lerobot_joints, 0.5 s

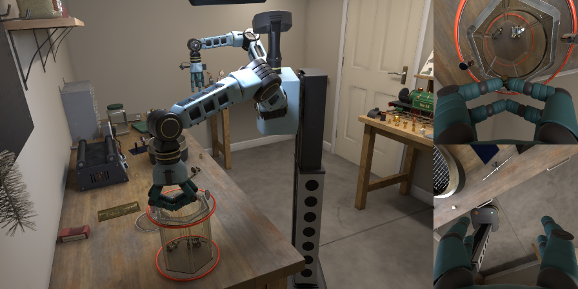R joints -15 133 23 99 -49 86 -68, 438 -332 300, -1 0 -100, 1 -100 0, 112, tips 19 -66 131, 19 66 131, -19 66 131, -19 -66 131. L joints -10 124 -29 64 -43 74 153, 340 687 204, -1 6 -100, -98 -19 0, 5, tips 19 10 107, 19 -12 109, -19 -5 108, -19 5 108. Torso joints 753. Base. Camera 139 1324 642, 12 -92 -38, -99 -11 -6
{"right_j1.pos": -15.4, "right_j2.pos": 133.1, "right_j3.pos": 23.2, "right_j4.pos": 98.7, "right_j5.pos": -48.8, "right_j6.pos": 86.5, "right_j7.pos": -68.3, "right_grip.pos": 100, "right_thumb_x.pos": 18.6, "right_thumb_y.pos": -65.9, "right_thumb_z.pos": 131.1, "right_index_x.pos": 18.6, "right_index_y.pos": 65.7, "right_index_z.pos": 131.2, "right_middle_x.pos": -18.6, "right_middle_y.pos": 65.7, "right_middle_z.pos": 131.2, "right_ring_x.pos": -18.6, "right_ring_y.pos": -65.7, "right_ring_z.pos": 131.2, "left_j1.pos": -9.8, "left_j2.pos": 124.4, "left_j3.pos": -29.2, "left_j4.pos": 63.7, "left_j5.pos": -43.2, "left_j6.pos": 74.3, "left_j7.pos": 152.6, "left_grip.pos": 5, "left_thumb_x.pos": 18.6, "left_thumb_y.pos": 9.6, "left_thumb_z.pos": 107.1, "left_index_x.pos": 18.6, "left_index_y.pos": -11.7, "left_index_z.pos": 108.7, "left_middle_x.pos": -18.6, "left_middle_y.pos": -5.2, "left_middle_z.pos": 107.9, "left_ring_x.pos": -18.6, "left_ring_y.pos": 5.4, "left_ring_z.pos": 107.9, "t1.pos": 752.8, "forward.pos": 0.0, "left.pos": 0.0, "turn_left.pos": 0.0}

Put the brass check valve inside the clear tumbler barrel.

{"right_j1.pos": -15.4, "right_j2.pos": 133.1, "right_j3.pos": 23.2, "right_j4.pos": 98.7, "right_j5.pos": -48.8, "right_j6.pos": 86.5, "right_j7.pos": -68.3, "right_grip.pos": 100, "right_thumb_x.pos": 18.6, "right_thumb_y.pos": -65.8, "right_thumb_z.pos": 131.2, "right_index_x.pos": 18.6, "right_index_y.pos": 65.7, "right_index_z.pos": 131.2, "right_middle_x.pos": -18.6, "right_middle_y.pos": 65.7, "right_middle_z.pos": 131.2, "right_ring_x.pos": -18.6, "right_ring_y.pos": -65.7, "right_ring_z.pos": 131.2, "left_j1.pos": 1.6, "left_j2.pos": 124.6, "left_j3.pos": -32.0, "left_j4.pos": 75.9, "left_j5.pos": -47.8, "left_j6.pos": 74.1, "left_j7.pos": 128.2, "left_grip.pos": 0, "left_thumb_x.pos": 18.6, "left_thumb_y.pos": 1.9, "left_thumb_z.pos": 102.8, "left_index_x.pos": 18.6, "left_index_y.pos": 4.8, "left_index_z.pos": 92.8, "left_middle_x.pos": -18.6, "left_middle_y.pos": 9.3, "left_middle_z.pos": 95.4, "left_ring_x.pos": -18.6, "left_ring_y.pos": -9.5, "left_ring_z.pos": 95.4, "t1.pos": 752.7, "forward.pos": 0.0, "left.pos": 0.0, "turn_left.pos": 0.0}
